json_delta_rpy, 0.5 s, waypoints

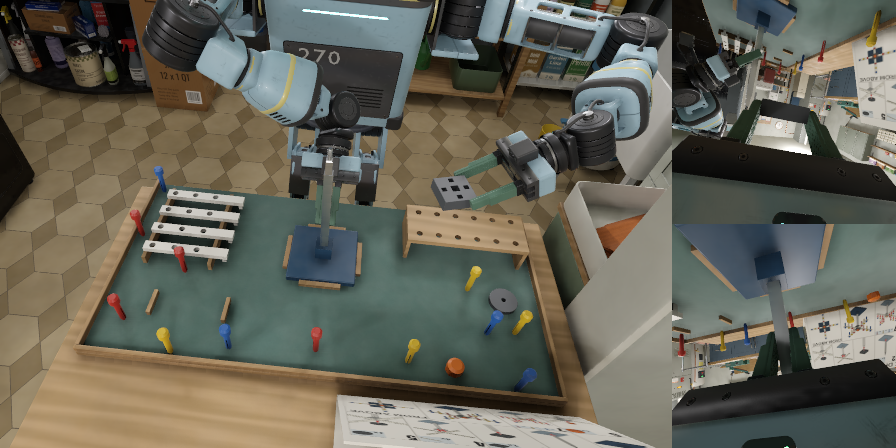R 469 5 973, 77 0 -64, 0 100 0, 15. L 486 243 1105, 28 -87 -40, 95 30 1, 57. Base. Camera 1061 30 1630, -66 -1 -75, -8 99 7

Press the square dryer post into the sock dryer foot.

{"right": {"position": {"x": -0.2, "y": 0.3, "z": -11.8}, "rotation": {"roll": -0.4, "pitch": -0.3, "yaw": 0.0}, "grip": 0.07}, "left": {"position": {"x": 0.0, "y": -0.1, "z": 0.2}, "grip": 0.40}, "base": {"forward": 0.0, "left": -0.2, "turn_left": 0.0}}
